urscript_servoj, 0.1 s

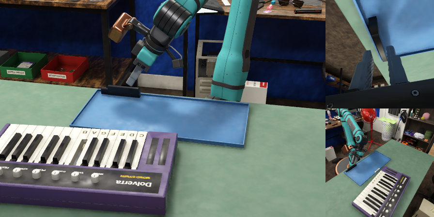R joints 12 -25 130 -33 67 81, 403 -189 61, 7 -53 -85, 99 13 0, 21. Camera 1556 345 660, -82 -31 -48, -35 94 -1
servoj([0.2144, -0.4331, 2.2646, -0.5749, 1.1645, 1.4181])
rq_move(205)

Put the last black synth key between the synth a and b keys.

servoj([0.2239, -0.4295, 2.2640, -0.5750, 1.1581, 1.4107])
